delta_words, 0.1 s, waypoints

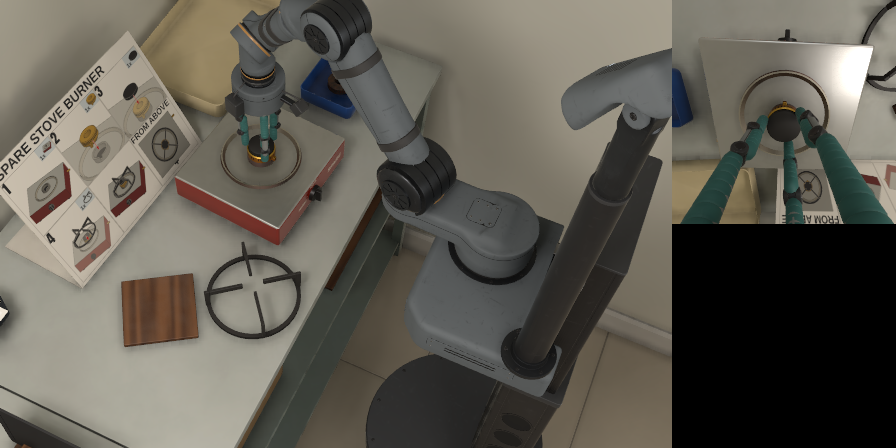R -91 1484 1172, 0 100 0, 26 0 -97, 50. Base. Camera 1608, 3 83 55, 100 -4 0

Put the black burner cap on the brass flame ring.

R tipaway 0 close 13 B500500500
